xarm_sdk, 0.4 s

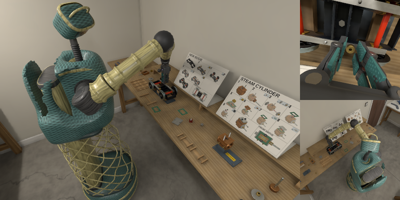R 681 253 124, 1 -1 -100, -12 99 -1, 24. Base. Camera 226 -985 883, 19 78 -60, 96 -26 -4
arm.set_servo_cartesian([680.6, 253.2, 123.7, -179.3, 0.3, -172.9])
arm.set_gripper_position(179)
base.move(0.0, 0.0, 0.0)

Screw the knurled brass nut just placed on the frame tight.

arm.set_servo_cartesian([680.2, 254.5, 122.5, -179.5, -0.2, -122.0])
